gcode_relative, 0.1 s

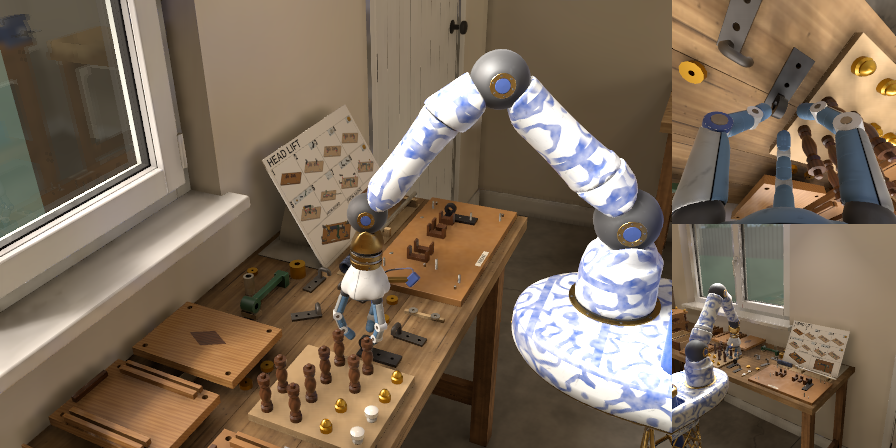R 483 191 58, 1 10 -100, 0 100 10, 34, tips 0 -25 147, 22 13 147, -22 12 147. Base. Camera -14 1174 893, 43 -77 -47, -88 -46 -5

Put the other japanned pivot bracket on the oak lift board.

G91 G1 X0.3 Y-0.8 Z-7.8 A0.0 B0.0 C0.0 S34.5
